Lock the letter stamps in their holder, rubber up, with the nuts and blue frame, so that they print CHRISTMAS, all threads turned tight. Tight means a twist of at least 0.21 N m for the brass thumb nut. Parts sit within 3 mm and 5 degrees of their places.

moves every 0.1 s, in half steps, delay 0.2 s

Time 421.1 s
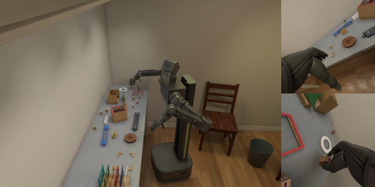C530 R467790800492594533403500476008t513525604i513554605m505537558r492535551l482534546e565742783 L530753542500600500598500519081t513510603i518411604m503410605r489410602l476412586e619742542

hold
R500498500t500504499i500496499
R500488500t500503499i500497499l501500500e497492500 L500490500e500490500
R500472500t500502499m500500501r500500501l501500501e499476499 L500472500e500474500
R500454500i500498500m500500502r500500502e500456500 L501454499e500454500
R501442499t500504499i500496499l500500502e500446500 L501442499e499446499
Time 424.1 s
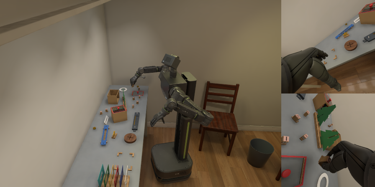C530 R471771761474594523435500424008t513525604i513554605m506537557r491535551l482534546e569729783 L530739542500600500598500519081t513510603i518411604m503410605r489410602l476412586e619729542

R512484401497452500500t500505499i501494499m500500499l500501499e468492505
R512484401497452500500t500504499i500496499e459490505
R513486402499452499500i501496499
R513486402500452500500
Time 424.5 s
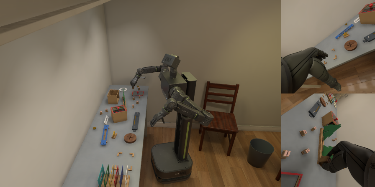C530 R473769746469594516455500411008t513525604i513554605m505537558r491534551l482533546e565729783 L530739542500600500598500519081t513510603i518411604m503410605r489410602l476412586e619729542

R513486402500452500500t500503499i500497499r500500501l500499501
R511486402499452501500m500500501
R511484402497452500500t500504499i500496499
R511484402499452499500t501506499i501494499
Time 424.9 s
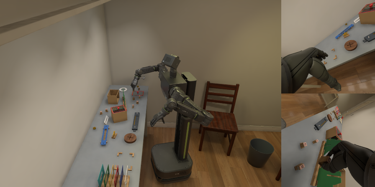C530 R475766727466594506484500401008t512524604i513554605m506537557r491535551l482534546e557725784 L530739542500600500598500519081t513510603i518411604m503410605r489410602l476412586e619729542

R513486402499452499500t501508498i501493498m500501498r500500499l501501499
R513486402500452500500m500500498r500500498l501501498
R513486402499452501500t501506499m500500498
R512484404497452500500i501495499r500501498
